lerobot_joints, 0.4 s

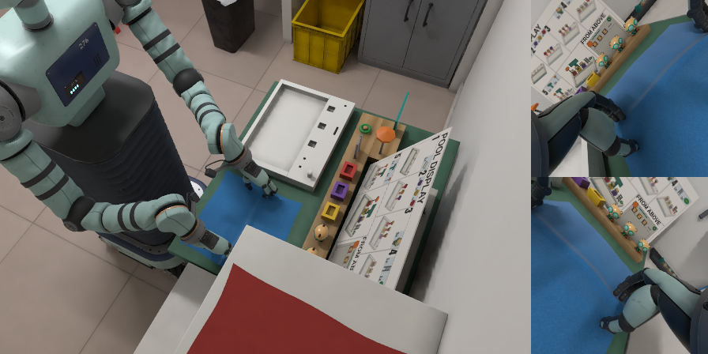R joints 32 13 -6 94 34 -95 45, 573 -202 13, 1 0 -100, 100 -2 1, 38, tips 12 9 104, 18 59 105, 3 60 105. L joints 46 -2 -24 76 22 -93 64, 577 1 12, 1 0 -100, -100 2 -1, 38, tips 13 -9 104, 18 -56 104, 4 -64 105. Torso joints 235. Base. Camera 907 -470 1056, -28 43 -86, 89 45 -6
{"right_j1.pos": 32.3, "right_j2.pos": 12.5, "right_j3.pos": -5.9, "right_j4.pos": 93.7, "right_j5.pos": 33.7, "right_j6.pos": -94.6, "right_j7.pos": 45.3, "right_grip.pos": 47, "right_thumb_x.pos": 12.5, "right_thumb_y.pos": 9.0, "right_thumb_z.pos": 104.4, "right_index_x.pos": 17.7, "right_index_y.pos": 59.4, "right_index_z.pos": 105.4, "right_middle_x.pos": 3.1, "right_middle_y.pos": 59.9, "right_middle_z.pos": 105.1, "left_j1.pos": 45.9, "left_j2.pos": -1.9, "left_j3.pos": -23.9, "left_j4.pos": 76.3, "left_j5.pos": 21.9, "left_j6.pos": -93.4, "left_j7.pos": 64.4, "left_grip.pos": 48, "left_thumb_x.pos": 12.8, "left_thumb_y.pos": -9.3, "left_thumb_z.pos": 104.0, "left_index_x.pos": 17.7, "left_index_y.pos": -56.4, "left_index_z.pos": 104.0, "left_middle_x.pos": 3.6, "left_middle_y.pos": -64.5, "left_middle_z.pos": 104.6, "t1.pos": 234.8, "forward.pos": 0.0, "left.pos": 0.0, "turn_left.pos": 0.0}

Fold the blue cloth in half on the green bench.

{"right_j1.pos": 32.5, "right_j2.pos": 12.6, "right_j3.pos": -6.0, "right_j4.pos": 92.8, "right_j5.pos": 33.6, "right_j6.pos": -94.1, "right_j7.pos": 45.1, "right_grip.pos": 17, "right_thumb_x.pos": 13.6, "right_thumb_y.pos": 22.3, "right_thumb_z.pos": 103.2, "right_index_x.pos": 17.8, "right_index_y.pos": 52.0, "right_index_z.pos": 104.1, "right_middle_x.pos": 3.2, "right_middle_y.pos": 54.6, "right_middle_z.pos": 104.1, "left_j1.pos": 46.1, "left_j2.pos": -1.7, "left_j3.pos": -24.1, "left_j4.pos": 75.2, "left_j5.pos": 21.7, "left_j6.pos": -92.3, "left_j7.pos": 64.3, "left_grip.pos": 23, "left_thumb_x.pos": 13.2, "left_thumb_y.pos": -21.1, "left_thumb_z.pos": 103.8, "left_index_x.pos": 17.7, "left_index_y.pos": -52.0, "left_index_z.pos": 104.1, "left_middle_x.pos": 3.6, "left_middle_y.pos": -59.0, "left_middle_z.pos": 104.5, "t1.pos": 234.4, "forward.pos": 0.1, "left.pos": 0.0, "turn_left.pos": 0.0}
